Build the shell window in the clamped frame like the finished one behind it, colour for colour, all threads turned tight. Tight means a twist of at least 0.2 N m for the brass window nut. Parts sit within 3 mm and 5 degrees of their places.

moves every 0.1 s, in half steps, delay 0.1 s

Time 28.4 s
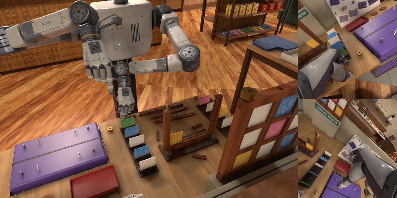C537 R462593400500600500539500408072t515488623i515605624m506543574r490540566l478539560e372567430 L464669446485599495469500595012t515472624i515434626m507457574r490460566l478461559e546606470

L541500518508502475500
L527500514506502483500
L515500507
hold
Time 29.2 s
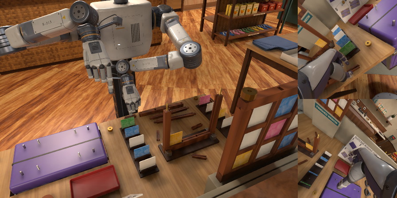C537 R462593400500600500539500408072t515488623i515605624m506543574r490540566l478539560e372567430 L472670449500600500470500595012t515472624i515434626m507457574r490460566l478461559e546604469

L502540501
L500526500t500496500i500505500
L500514500
L500506500t500496500i500506500e497496498
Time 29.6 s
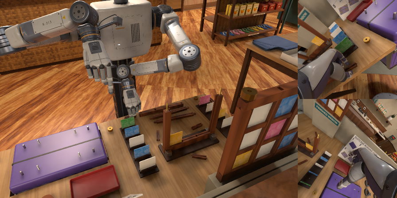C537 R462593400500600500539500408072t515488623i515605624m506543574r490540566l478539560e372567430 L473676450500600500470500595008t515470624i515437626m507457574r490460566l478461559e546607470

Lt500496500i501506500
Li501506500
Lt500496500i501506500
L500502500t500497499i500505498
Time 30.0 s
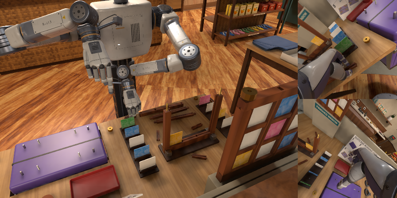C537 R462593400500600500539500408072t515488623i515605624m506543574r490540566l478539560e372567430 L473676449500600500470500595004t515467625i516441627m507457574r490460566l478461559e545606469

Lt501492497i502510496m500500498r500500498l501499498
L508486495t501487495i502514494m500500497r500500497
L520454486t501486496l501500497
L538426472500498500500t501486496i502513495m500500497r500500497l501500497
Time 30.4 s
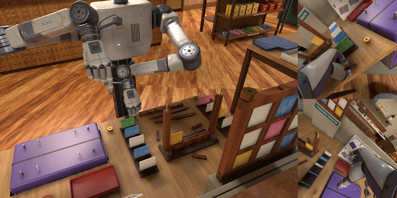C537 R462593400500600500539500408072t515488623i515605624m506543574r490540566l478539560e372567430 L474673449500600500470500595002t515467624i516443625m507457572r490460563l479460557e547604470

L554414458t502486496m500500497r500500497e554436507
L564416448501496498500m500500497l500500498e563430512
L567416443m500500497r500500497l500500498e566430519
L567418440500496500500e558440524
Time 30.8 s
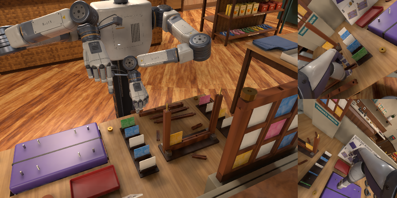C537 R462593400500600500539500408072t515488623i515605624m506543574r490540566l478539560e372567430 L485656439501600500468500595002t515466624i516443625m507457568r490460560l479461554e559592472

L564416436m500500497r500499497l500499498e553438525
L563418435500496500500
L563418435m500500497l500499498
L564420433500496500500
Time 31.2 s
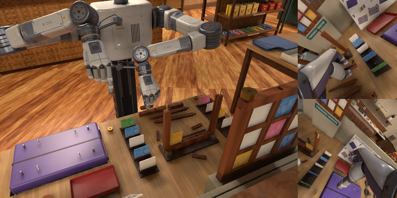C537 R462593400500600500539500408072t515488623i515605624m506543574r490540566l478539560e372567430 L498640427500600500466500594002t515466624i516443625m507456565r490459558l479460552e568581477

L565422434m500499498r500499499l500499499
L566424433500496500500e524456522
L568426434
L570428430500496500500m500499499r499499499
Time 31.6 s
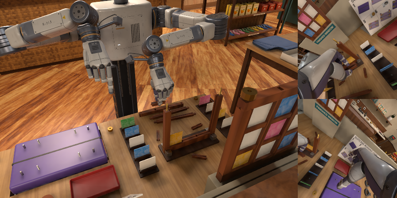C537 R462593400500600500539500408072t515488623i515605624m506543574r490540566l478539560e372567430 L511625414500600501464500593003t515466624i516443625m507455563r490458557l478459551e573573481

L570434428500496500500
L559446430
L541468443498498499500
L523488458
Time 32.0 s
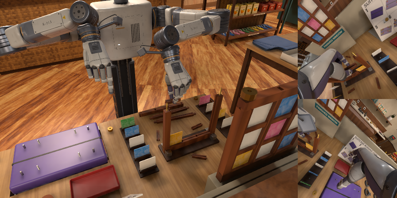C537 R462593400500600500539500408072t515488623i515605624m506543574r490540566l478539560e372567430 L522615401500600501462499593003t515466624i516443625m507455563r490458556l478459551e574569482

L512500468e489498491
L507504476e489496491
hold
hold
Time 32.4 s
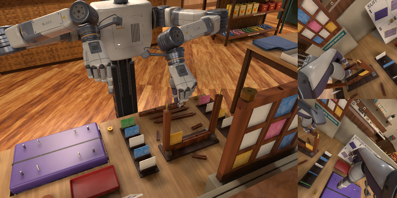C537 R462593400500600500539500408072t515488623i515605624m506543574r490540566l478539560e372567430 L524615396501600501462500593003t515466624i516443625m507455563r490458556l478459551e572569481

hold
L500502500500494500500
L501502498500492500500
L499504497500492500500
L501506498
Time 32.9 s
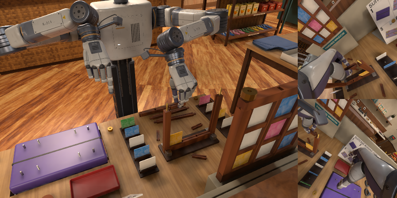C537 R462593400500600500539500408072t515488623i515605624m506543574r490540566l478539560e372567430 L524615396500600500459500591003t515466624i516443625m507455563r490458556l478459551e571569480

L500512500
L502522501
L502548501
L500576500
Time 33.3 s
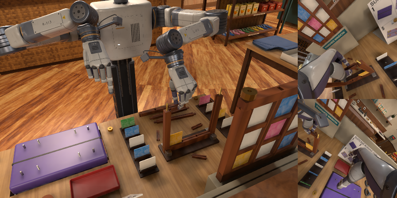C537 R462593400500600500539500408072t515488623i515605624m506543574r490540566l478539560e372567430 L524618396501600500458500591003t515466624i516443625m507455563r490458556l478459551e571572480

L500596500e499544495
L498606499e500550496
L500606500e496550495
L499604502
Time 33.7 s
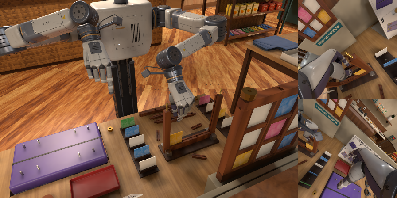C537 R462593400500600500539500408072t515488623i515605624m506543574r490540566l478539560e372567430 L524637396501600501458500591003t515466624i516443625m507455563r490458556l478459551e571581479

L500578500
L498546499
L498522499t503486495r500499499
L497512501
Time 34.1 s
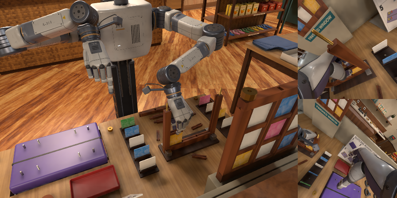C537 R462593399500600500539500408072t515488623i515605624m506543574r490540566l478539560e372568430 L524650396500600500458500591003t515466624i516443625m507455563r490458556l478459551e570587479

hold
hold
hold
Lt502489497i502510497
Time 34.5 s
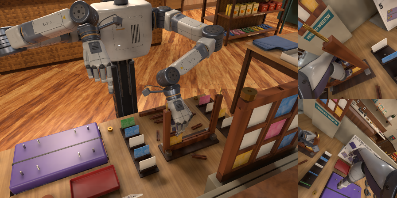C537 R462593400500600500539500408072t515488623i515605624m506543574r490540566l478539560e372568430 L524651396501600500458500591003t516466624i516442626m507455563r490457556l478458551e570588479

Lt500496499i500503499
Lt500501500i500499500
Lt500503500i499497500
Lt500504500i499497500
Li500497500
Lt500501500i500497500m500500502r500501502l500500502
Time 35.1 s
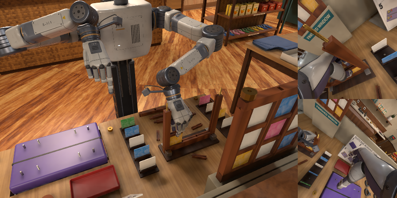C537 R462593400500600500539500408072t515488623i515605624m506543574r490540566l478539560e372568430 L524651396501600500458500591008t515470624i515439626m507455563r490457556l478458551e570588478

Li500497500m500502504r500502504
L500496500t500502501i499495500m500502508r500503505l501502505
L500480500m500501504r500501506l500501503
L502462504l501503504
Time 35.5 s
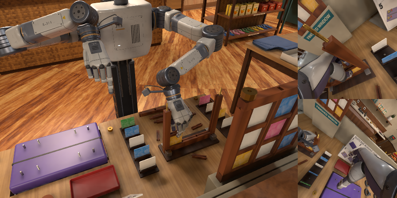C537 R462593400500600500539500408072t515488623i515605624m506543574r490540566l478539560e372568430 L524651396501600500458500591011t515471624i515435626m507457568r490460560l478460555e570587479

L518464532500504500500t500501500m499500502r500499504l501502503
L536480564500506500500r500500502l501501503
L550504587500506500500r500500502e573490568
L552520595502506501500m500500502
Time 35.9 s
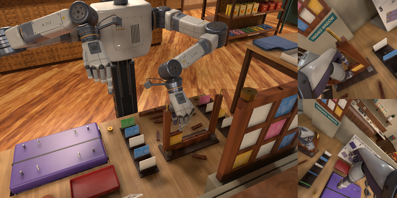C537 R462593399500600500539500408072t515488623i515605624m506543574r490540566l478539560e372568430 L528645404501600500461500592013t515473625i515433626m506457571r490459565l479462558e579584486

L548536595502508501500m500500502l500499501
L543544591502508501500m500500502
L541548590500508500500m500500502r500501501
L544550590500508500500
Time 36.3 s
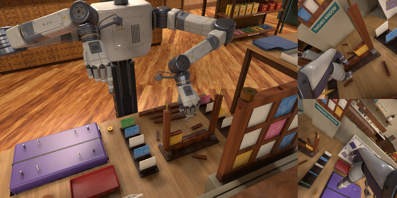C537 R462593400500600500539500408072t515488623i515605624m506543574r490540566l478539560e372568430 L537652422500600500465500594013t515473625i515433626m506457572r490459566l479461559e591587502

L543550591500508500500m500499502e545516588
L546550591502508501500e538512588
L543550591502506501500e532512590
L539550587500506500500e528512589
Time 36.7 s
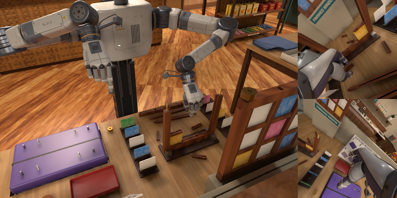C537 R462593400500600500539500408072t515488623i515605624m506543574r490540566l478539560e372568430 L546662440500600500470500595014t515473625i515433626m506456574r490460566l479461560e599591519

L525540567500506500500e519512570
L515526542
L506514518
hold
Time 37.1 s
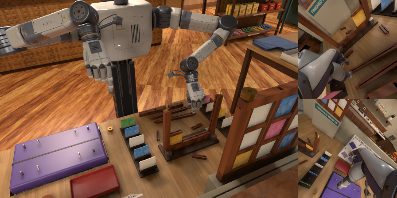C537 R462593400500600500539500408072t515488623i515605624m506543574r490540566l478539560e372568430 L550669451500600500473500596014t515473625i515433626m506456574r490460566l479461560e602592529

hold
hold
hold
L500516500
L502534501
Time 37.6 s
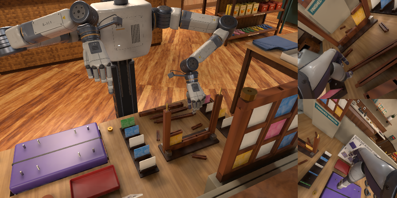C537 R462593400500600500539500408072t515488623i515605624m506543574r490540566l478539560e372568430 L550669452500600500473500596014t515473625i515433626m506456574r490460566l479461560e601593529

L502538501
L500528500t500494500i500506500
L498514499
L500508500i501507500
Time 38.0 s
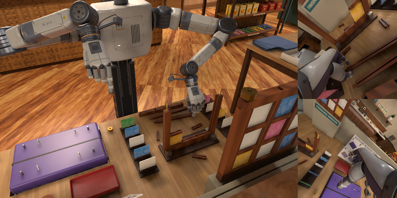C537 R462593400500600500539500408072t515488623i515605624m506543574r490540566l478539560e372568430 L550675452500600500473500596010t515470625i515435626m506456574r490460566l479461560e601596528

Lt500495500i501507500
Lt500497500i501505500
Lt500497499i500504499m500500499r500500499l500500499
Lm500500497r500499498l500500498
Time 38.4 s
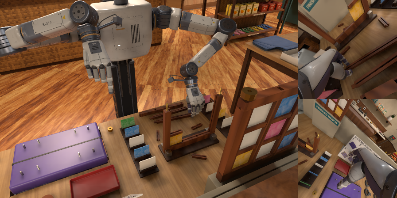C537 R462593400500600500539500408072t515488623i515605624m506543574r490540566l478539560e372568430 L551676452500600500473500596005t515467625i515440626m506456574r490460566l478461559e601596528

Lr500500497
L499490502m500500497l501500498
L497472501
L492442498e506468501
L486418496r500499499
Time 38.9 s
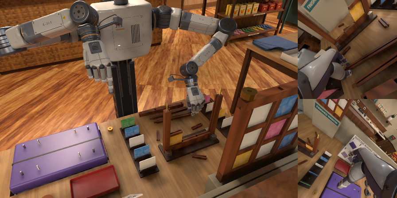C537 R462593400500600500539500408072t515488623i515605624m506543574r490540566l478539560e372568430 L550672452500600500473500596005t515468625i515440626m506456571r490460563l479461557e601594529

L476400493
L464394490
L450396486e493456458
L438404483e487456441
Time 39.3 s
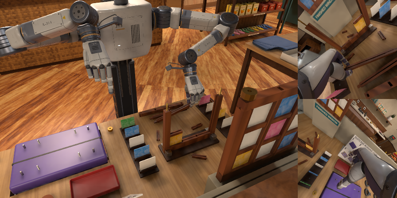C537 R462593400500600500539500408072t515488623i515605624m506543574r490540566l478539560e372568430 L545653450500600500473500596005t515468625i515440626m506456571r490459563l479461557e601586525

Re500500500 L428412480e478456428
L420418477e467456415
L412430475
L406440474
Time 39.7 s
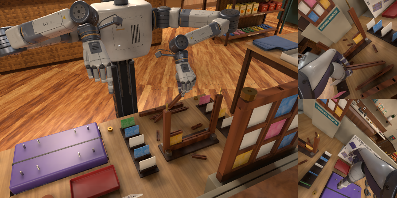C537 R462593400500600500539500408072t515488623i515605624m506543574r490540566l478539560e372567430 L531636446500600500473500596005t515468625i515440626m506456571r490459563l479461557e595577509

L410456476
L425472478
L438484483e458486442
L447490487e457484451
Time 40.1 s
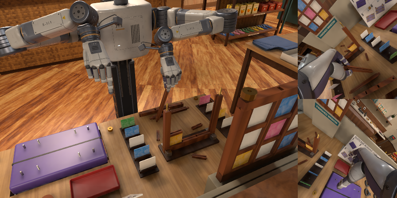C537 R462593399500600500539500408072t515488623i515605624m506543574r490540566l478539560e372568430 L515629442501600500473500596005t515468625i515440626m506456571r490459563l479461557e585574494

L449492488
L450496486
L458498489
L476500493
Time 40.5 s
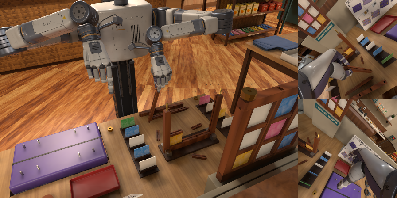C537 R462593400500600500539500408072t515488623i515605624m506543574r490540566l478539560e372568430 L505627439500600500473500596005t515468625i515440626m506456571r490459563l479461557e577572485

hold
hold
hold
L500494500t501494498i501504498
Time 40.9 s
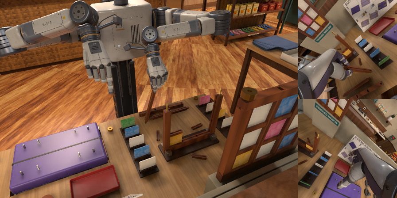C537 R462593400500600500539500408072t515488623i515605624m506543574r490540566l478539560e372568430 L503627439500600500473500596005t515468625i515440626m506456571r490459563l479461557e577572485

L500486500t501491497i501508497m500500497r500499498l500499498
L501474498r500500497
L500472500t501491498i501509498m500500497l500500498
L500478500m500500497r500500497l500500498
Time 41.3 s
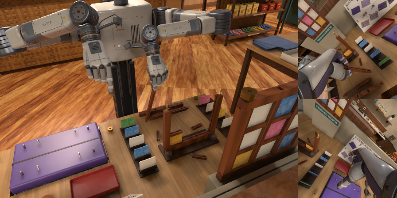C537 R462593400500600500539500408072t515488623i515605624m506543574r490540566l478539560e372568430 L503624438500600500473500596004t515467624i516440625m506456568r490459561l479460555e577570485

Lm500500497l500499498
hold
Lm500500497r500499498l500499498
hold
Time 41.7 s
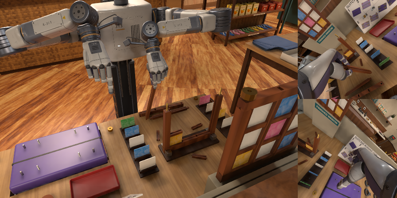C537 R462593400500600500539500408072t515488623i515605624m506543574r490540566l478539560e372568430 L503622439500600500473500596004t515467624i515440626m506456566r490459558l478459553e577569485

L501500498
L502496497m500499499r499499499l500500499
L507490492501500498500
L511482486500498496500
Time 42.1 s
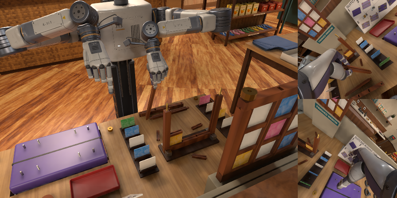C537 R462593400500600500539500408072t515488623i515605624m506543574r490540566l478539560e372568430 L503622438500600500473500596004t515467624i515440626m507455563r490458557l478459551e577569485

L518472474501498494500
L527458463501496491500
L538446448502494489500e497464505
L546438439501494487500e491458504
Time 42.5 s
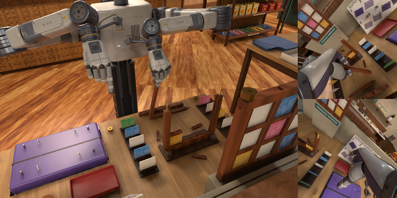C537 R462593400500600500539500408072t515488623i515605624m506543574r490540566l478539560e372568430 L508615433505600501471500596005t515467624i515440626m507455563r490458557l478459551e576565486

L551434431502492485500
L554438425501492482500
L557444422501492482500
L557458422503492483500
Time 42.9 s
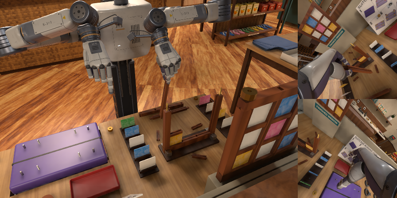C537 R462593400500600500539500408072t515488623i515605624m506543574r490540566l478539560e372568430 L518603419515599503466502594005t515467624i515440626m507455563r490458557l478459551e573558485

L553472424502492485500e473482483
L544486431501494487500
L534494444500496488500
L524502456501496491500
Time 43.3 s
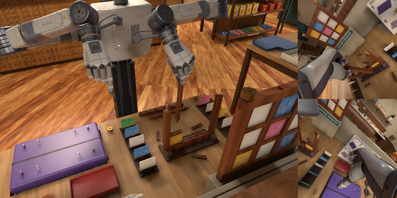C537 R462593400500600500539500408072t515488623i515605624m506543574r490540566l478539560e372567430 L528598405524597507462503592005t515467624i515440626m507455563r490458557l478459551e568556482

L516504470
L510504483499498497500
L505502491
hold
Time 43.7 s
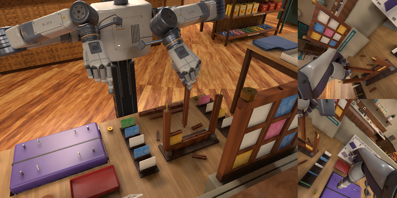C537 R462593400500600500539500408072t515488623i515605624m506543574r490540566l478539560e372568430 L532599400527596507461504592005t515467624i515440626m507455563r490458557l478459551e566557480

hold
hold
L499502502500502500500
L501504503
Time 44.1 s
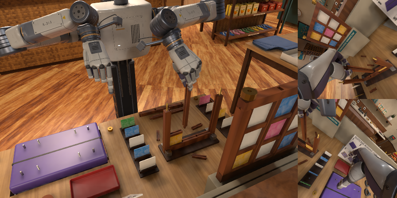C537 R462593400500600500539500408072t515488623i515605624m506543574r490540566l478539560e372568430 L532599399527596507461504592005t515467624i515440626m507455563r490458557l478459551e566557480

L501506503500504500500
L500506500499504502500
L500504500499504502500
L500504500499504502500
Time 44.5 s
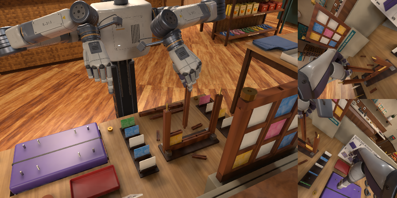C537 R462593400500600500539500408072t515488623i515605624m506543574r490540566l478539560e372568430 L532600400527596506463504593005t515467624i515440626m507455563r490458557l478459551e567557480

L500510500
L498516499
L498518499
L496516500
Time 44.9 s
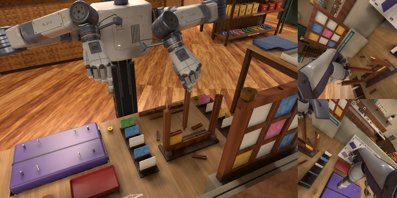C537 R462593400500600500539500408072t515488623i515605624m506543574r490540566l478539560e372568430 L531602400527596506464504593005t515467624i515440626m507455563r490458557l478459551e568559480

L496516500
L498514499
L500512500
L500512500
